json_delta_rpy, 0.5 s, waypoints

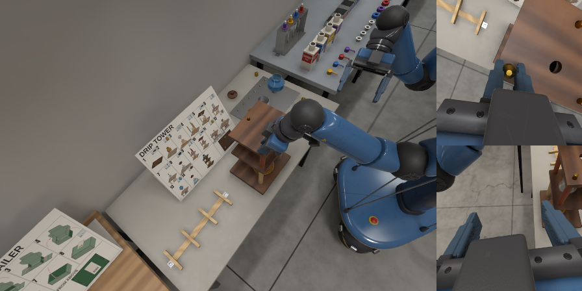R 447 -9 392, 31 79 -53, 93 -37 0, 94. L 714 166 325, 39 -11 -91, -27 -96 0, 20. Base. Camera 720 536 988, 18 -47 -86, -98 -15 -12

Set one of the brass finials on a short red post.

{"right": {"position": {"x": 0.6, "y": 0.2, "z": 0.5}}, "left": {"position": {"x": 2.1, "y": -0.3, "z": -11.5}, "rotation": {"roll": 0.0, "pitch": 0.2, "yaw": 0.0}, "grip": 0.01}, "base": {"forward": -0.1, "left": -0.1, "turn_left": 0.0}}
